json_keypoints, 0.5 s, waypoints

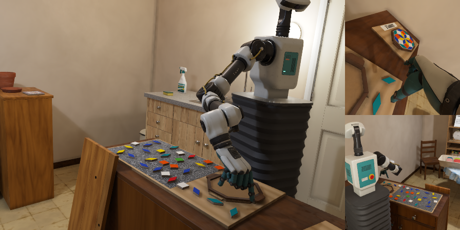R 456 -537 101, 0 0 -100, 94 33 0, 72, tips 15 -12 123, 15 106 124, 6 44 75, -10 40 66, -21 39 60. Base. Camera 1097 -1050 496, -90 39 -21, 39 92 7
{"arm": {"points": [456.4, -537.9, 220.6, 412.7, -552.7, 100.6, 499.4, -522.0, 100.5], "thumb": [15.1, -12.3, 123.0], "index": [15.4, 105.6, 123.8], "middle": [6.1, 43.7, 74.6], "ring": [-9.8, 40.5, 66.2], "little": [-21.4, 38.9, 59.7]}, "base": [0.0, 0.0, 0.000]}

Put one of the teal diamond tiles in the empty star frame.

{"arm": {"points": [456.4, -537.1, 220.3, 423.3, -548.1, 100.3, 488.8, -524.9, 100.2], "thumb": [15.2, 3.2, 123.3], "index": [15.4, 88.7, 122.2], "middle": [5.8, 43.2, 74.9], "ring": [-9.9, 40.6, 66.2], "little": [-21.5, 39.2, 59.4]}, "base": [0.0, 0.1, 0.000]}
